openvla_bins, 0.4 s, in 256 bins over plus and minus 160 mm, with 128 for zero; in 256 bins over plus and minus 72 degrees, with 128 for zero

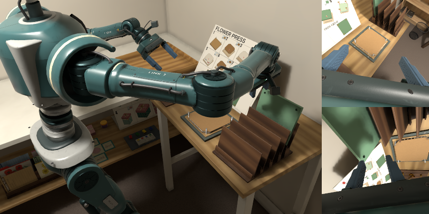R 344 -60 975, 22 44 87, -86 51 -4, 44. L 24 -188 1148, 71 70 -1, -55 54 -64, 110. Base. Camera 793, -9 -80 -60

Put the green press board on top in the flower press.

155 119 134 99 131 114 102 128 128 128 128 128 128 255 128 128 128
